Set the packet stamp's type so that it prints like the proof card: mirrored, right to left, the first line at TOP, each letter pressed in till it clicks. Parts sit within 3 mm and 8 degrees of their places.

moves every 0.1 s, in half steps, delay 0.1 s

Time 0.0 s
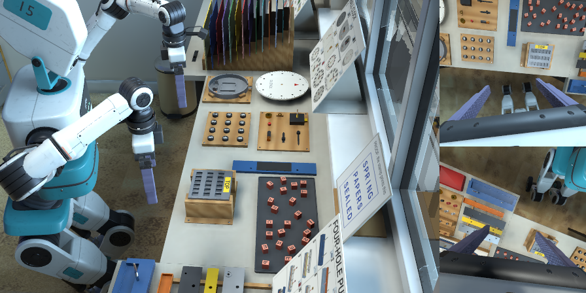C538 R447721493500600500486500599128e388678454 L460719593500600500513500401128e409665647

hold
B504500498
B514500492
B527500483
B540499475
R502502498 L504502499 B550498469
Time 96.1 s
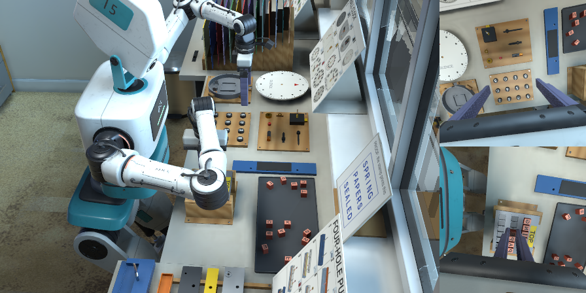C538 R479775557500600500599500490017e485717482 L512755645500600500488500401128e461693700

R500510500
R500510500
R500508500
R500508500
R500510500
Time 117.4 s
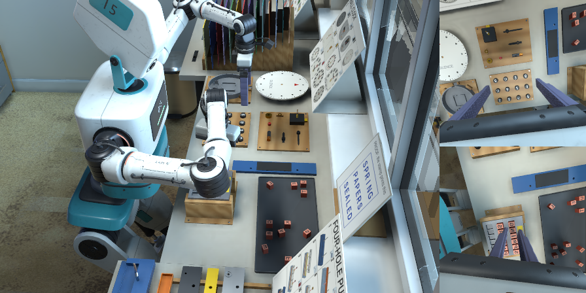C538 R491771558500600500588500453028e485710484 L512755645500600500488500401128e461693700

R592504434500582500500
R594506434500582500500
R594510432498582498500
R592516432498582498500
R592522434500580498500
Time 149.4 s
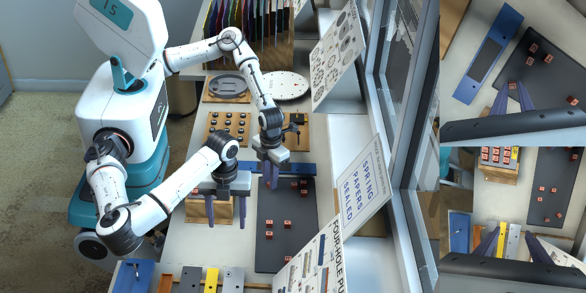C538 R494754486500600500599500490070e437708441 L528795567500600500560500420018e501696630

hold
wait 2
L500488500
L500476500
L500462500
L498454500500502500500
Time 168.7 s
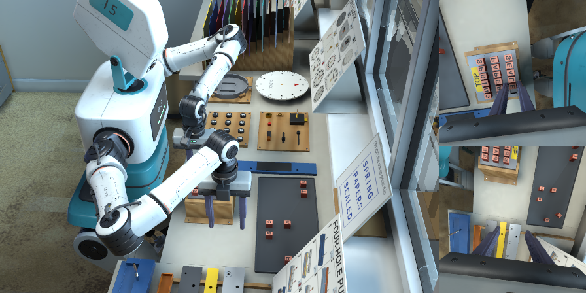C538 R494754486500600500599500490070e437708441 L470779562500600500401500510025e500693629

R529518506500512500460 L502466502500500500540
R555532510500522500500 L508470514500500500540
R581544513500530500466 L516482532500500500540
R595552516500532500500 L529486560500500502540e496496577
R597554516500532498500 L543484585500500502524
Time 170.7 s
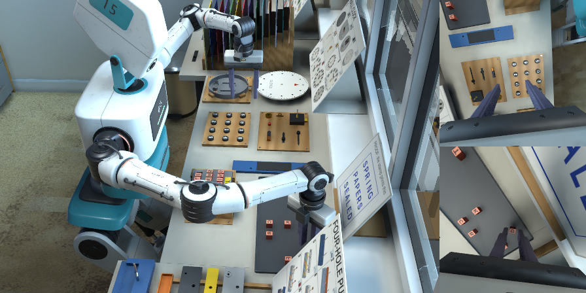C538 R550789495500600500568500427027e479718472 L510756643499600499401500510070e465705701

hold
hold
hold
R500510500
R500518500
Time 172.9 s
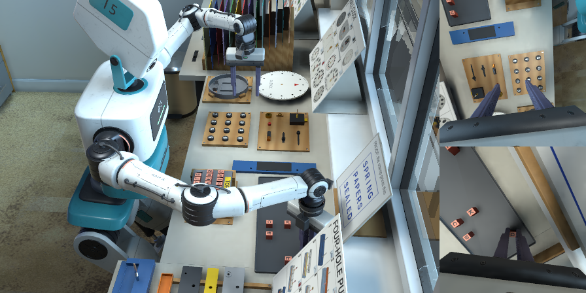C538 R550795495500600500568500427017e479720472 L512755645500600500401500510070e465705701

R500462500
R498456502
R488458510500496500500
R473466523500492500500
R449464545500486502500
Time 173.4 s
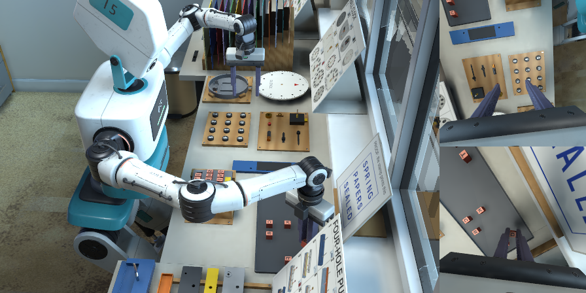C538 R548784496501600500570499428017e478716471 L512755645500600500401500510070e465705701

R427460566502480502500
R415458576502478502500
R412462579502478502500
R412464579500478502500e491474494
R410470579500478502500
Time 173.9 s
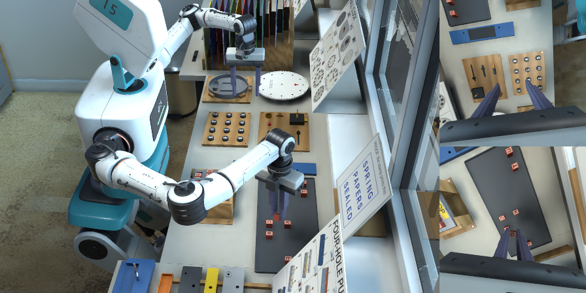C538 R528774515501600500582499443017e473711464 L512755645500600500401500510070e465705701

R410476581502478502500
R410482581502478502500
R410488581502480502500
R412494581502478502500
R412498581502478502500e525486539
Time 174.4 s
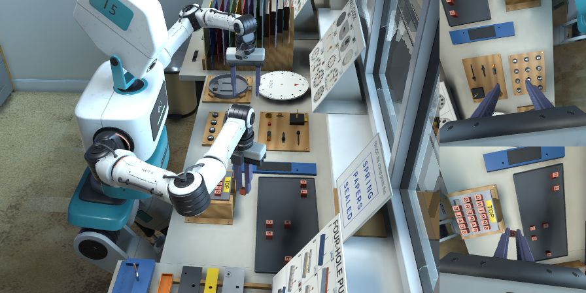C538 R504769537501600500592499460017e474706467 L512755645500600500401500510070e465705701

R412500581502478502500e529480552
R410500581500478502500
R412500579502478502500
R419500572502478502500
R431502562502480502500
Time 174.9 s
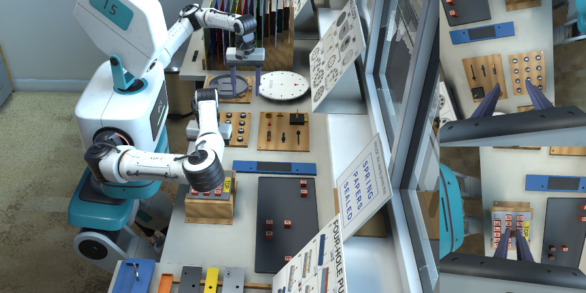C538 R480768558500600500598500480017e482701482 L512755645500600500401500510070e465705701

R451510544502486500500
R471518527502492500500
R488522512
R495524503
R500520500
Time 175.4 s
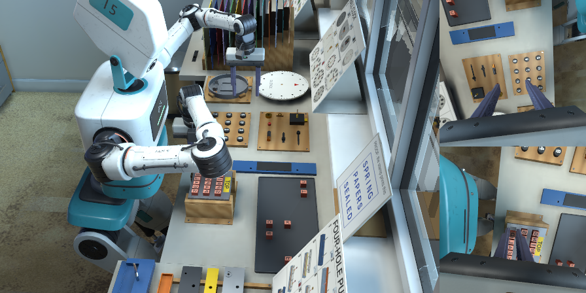C538 R470772567500600500599500490017e487701494 L512755645500600500401500510070e465705701

R502514500
R500508500
hold
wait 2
R502502500
R502504500
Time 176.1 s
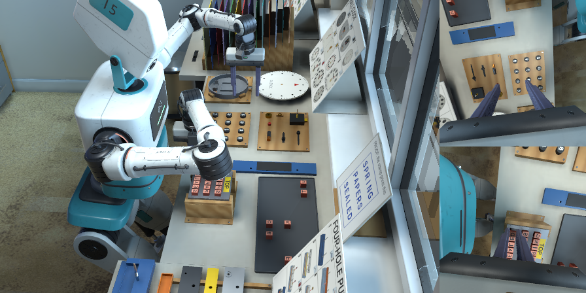C538 R470775567500600500599500490018e487703494 L512755645500600500401500510070e465705701

R500508500
R500508500
R500510500
R500510500
R500512500
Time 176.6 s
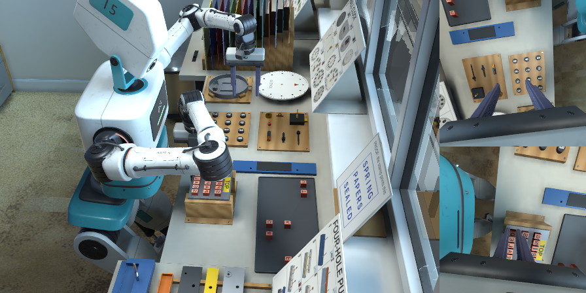C538 R471777567500600500599500490018e487704494 L512755645500600500401500510070e465705701

R500516500
R500520500
R500524500 L502500500
R502500500500500500500
R500500500
hold
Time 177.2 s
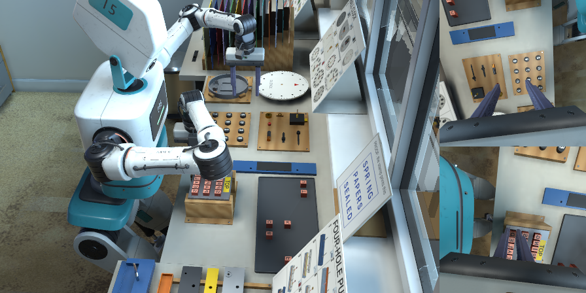C538 R471777567500600500599500490018e488704495 L512755645500600500401500510070e465705701

hold
L500500500
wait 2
R496498497
R496494497500498502500
R498494498
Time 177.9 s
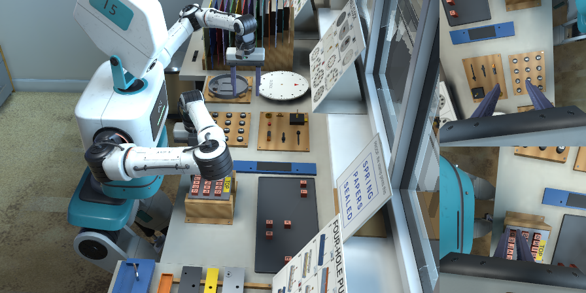C538 R470776567500600500599500490018e487704494 L512755645500600500401500510070e465705701

hold
R500500500
R500500500500500500500
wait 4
R502502500
R502506500
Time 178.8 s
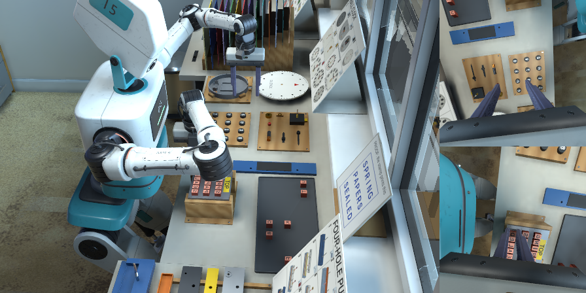C538 R470776567500600500600500490018e487704494 L512755645500600500401500510070e465705701

R500508500
R500510500
R498512500
R498516500
R498520500
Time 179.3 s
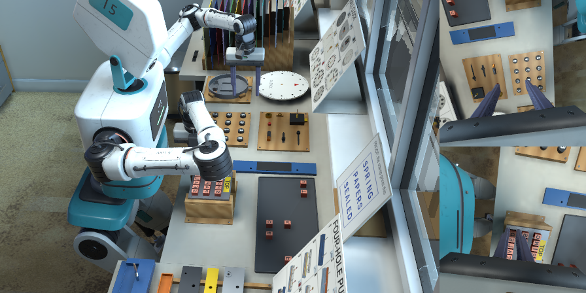C538 R471777567500600500600500490018e488704494 L512755645500600500401500510070e465705701

R498524500
R500500500500500500500
hold
hold
hold
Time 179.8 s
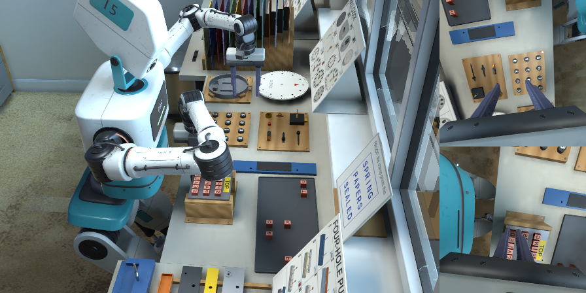C538 R471777567500600500600500490018e488704494 L512755645500600500401500510070e465705701

hold
hold
R498502500500500502500
hold
R498504500
R498506500
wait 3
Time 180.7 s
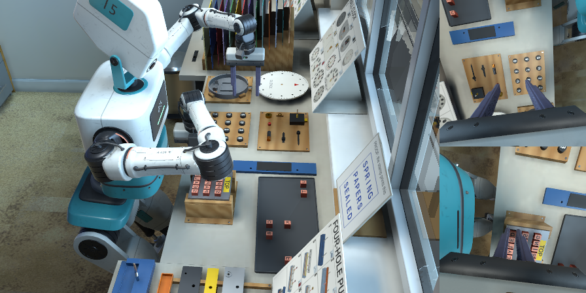C538 R471777567500600500600500490018e488704494 L512755645500600500401500510070e465705701

R498506498
hold
R498506500
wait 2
R500506502
R502506500
R502506498502500500500
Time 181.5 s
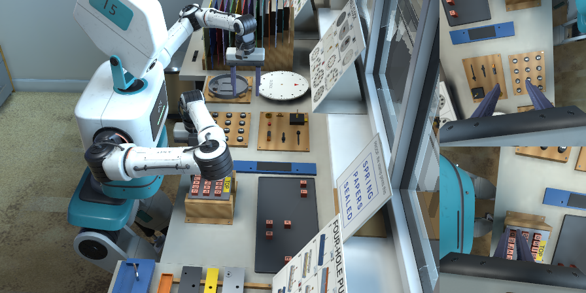C538 R471777567500600499600500490018e488704495 L512755645500600500401500510070e465705701

R503506496
hold
R501504496
R501506494
R499506494
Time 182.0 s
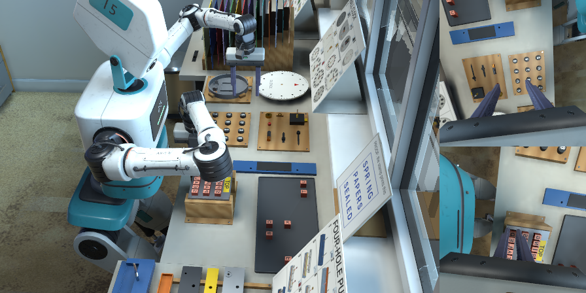C538 R471777567500600501600500490018e487705494 L512755645500600500401500510070e465705701

hold
R497506495
R494506497
hold
R496506499
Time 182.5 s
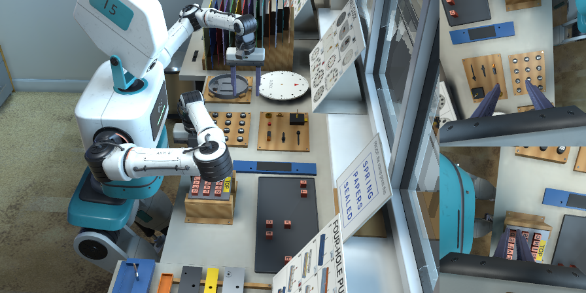C538 R471777567501600501600499490018e487705494 L512755645500600500401500510070e465705701

R496506501
R495506503
hold
R497506506
R499506506
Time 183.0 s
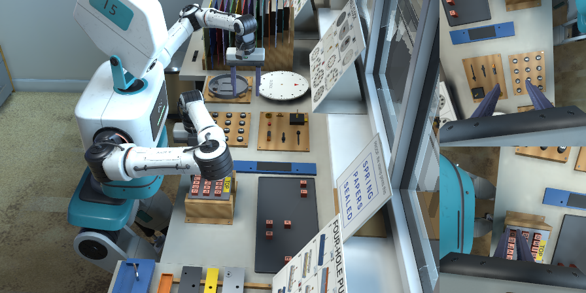C538 R470777567500600499600499490018e488704495 L512755645500600500401500510070e465705701

R501506506
hold
R503504505
hold
R502506502
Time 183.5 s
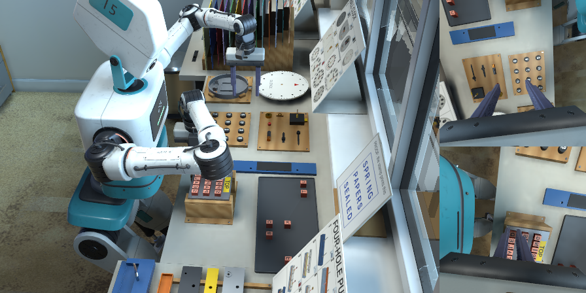C538 R471777568500600500600500490018e488704495 L512755645500600500401500510070e465705701

hold
R500502500
R500504500
R500506500
R500510500
R500510500
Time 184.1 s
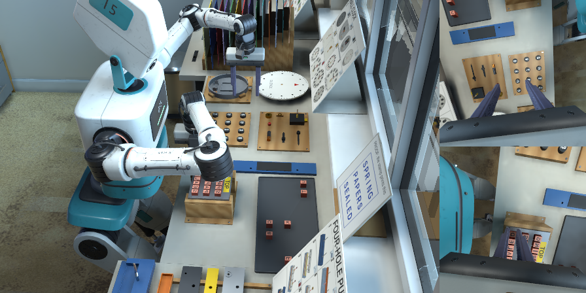C538 R471778568500600500600500490018e488705495 L512755645500600500401500510070e465705701

R500510500
R500512500
R500514500500500502500
R500516498
R500516498498500502500
hold
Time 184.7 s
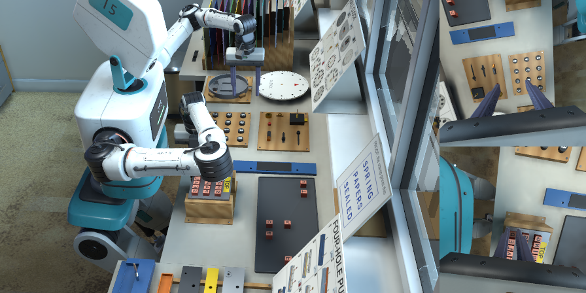C538 R471778568499600500600501490018e488706494 L512755645500600500401500510070e465705701

R498516498
hold
R502500500500500500500
hold
hold
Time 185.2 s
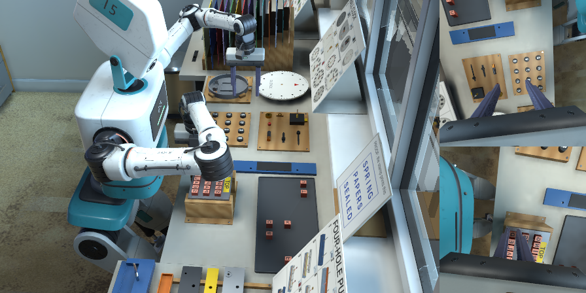C538 R471778568499600500599501490018e488705495 L512755645500600500401500510070e465705701

L500500500
hold
R500504498
R500510498
R501516496500500498500
R501518496
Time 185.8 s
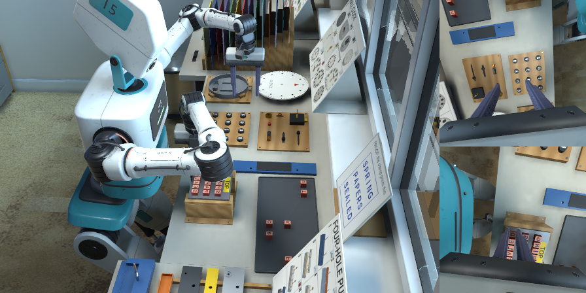C538 R471778568500600500599500490018e488706495 L512755645500600500401500510070e465705701

hold
hold
R501518496
R501520496
hold
hold
hold
R501522496
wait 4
R501514496
R500506498498500500510
R500506498498500500507
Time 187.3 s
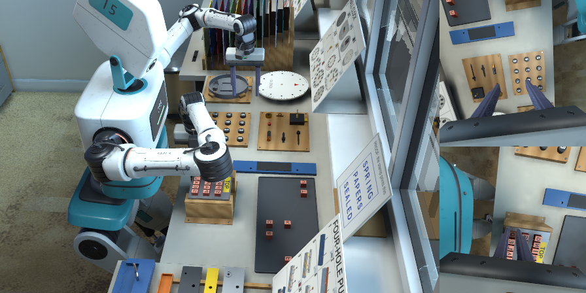C538 R471778568500600501599500490018e488706494 L512755645500600500401500510070e465705701

hold
R500506498
hold
hold
hold
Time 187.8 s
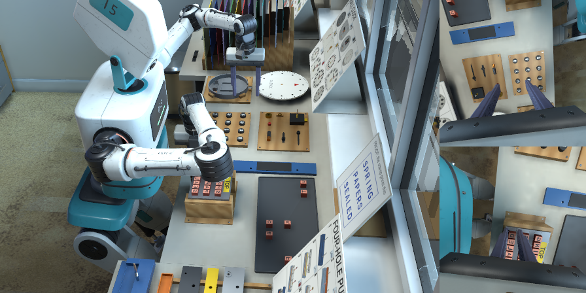C538 R471779568500600500599500490025e488706495 L512755645500600500401500510070e465705701

R500496500
R498494498
hold
R500500498
hold
hold
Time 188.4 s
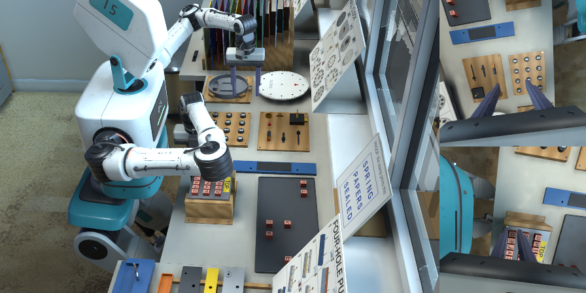C538 R471778567500600500599500490025e488705494 L512755645500600500401500510070e465705701

R500500500500500500475
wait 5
R500502500
R500504500
R500506500
R500510500
R500512500
R500516500
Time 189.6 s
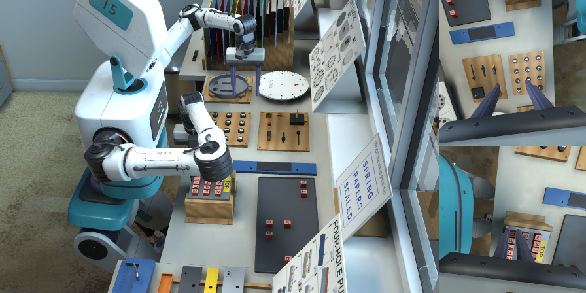C538 R471778567501600500599499490018e488705494 L512755645500600500401500510070e465705701

R500518500
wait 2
R500510500
R500504500500500502510
R500504500500500502507
hold
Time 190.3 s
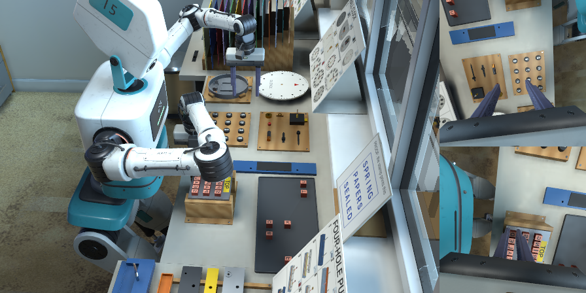C538 R471778567500600500599500490018e488706494 L512755645500600500401500510070e465705701

R500502500
R500496500
R500480500
R500466498500500500540
R502470488500500500540
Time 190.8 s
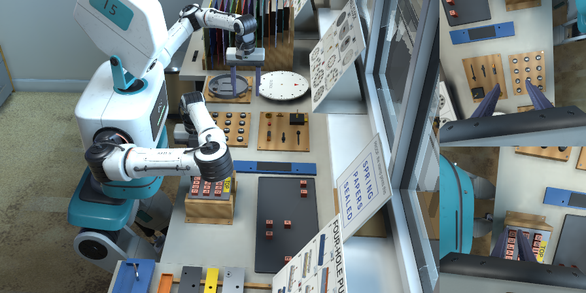C538 R471777567500600500599500490025e488705494 L512755645500600500401500510070e465705701

R505478472500500500540
R510472445500500500540
R512460423500500500521
R513454411
R516452405
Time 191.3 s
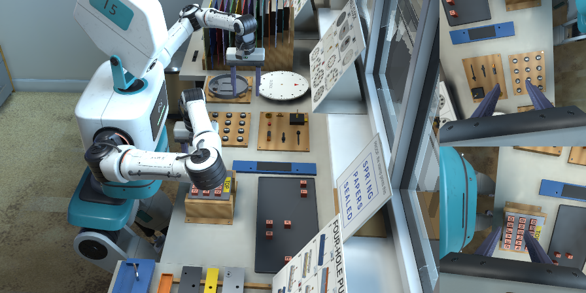C538 R472768556500600500599500490065e482702481 L512755645500600500401500510070e465705701

R516452405
R514452405e428496415
R516452405e427498425
R516452405e427502435
R516452403
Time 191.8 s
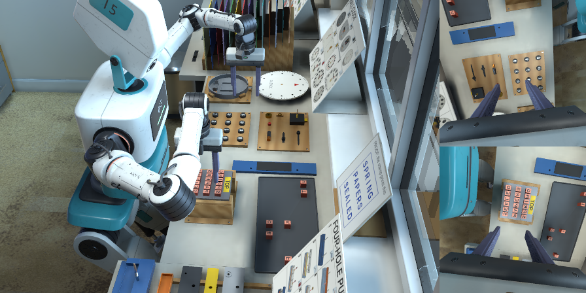C538 R476755530500600501599500490069e463702457 L512755645500600500401500510070e465705701

R516452405
R514456415
R512462427e450492476
R510472447e461488482
R506484469
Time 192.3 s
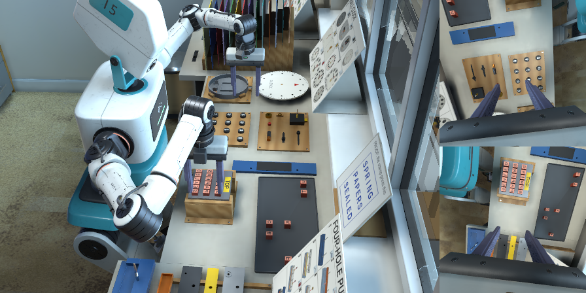C538 R480743507500600501599500490069e446703446 L512755645500600500401500510070e465705701

R503494486
R501498496
hold
hold
hold
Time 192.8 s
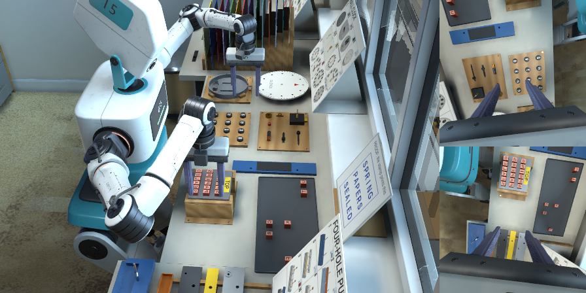C538 R480740502500600500599500490069e443702445 L512755645500600500401500510070e465705701

hold
hold
hold
hold
hold
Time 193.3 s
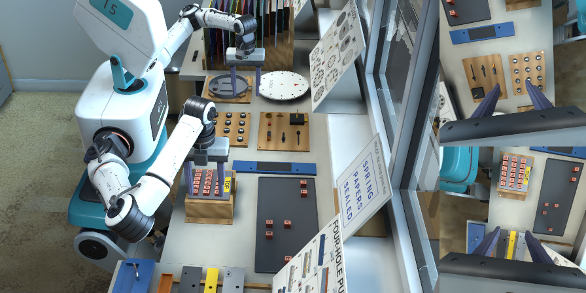C538 R481740502500600500599500490069e443702445 L512755645500600500401500510070e465705701

hold
hold
hold
hold
hold
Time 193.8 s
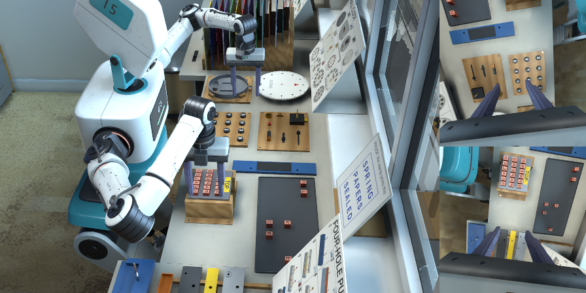C538 R481740502500600500599500490069e443702445 L512755645500600500401500510070e465705701

done
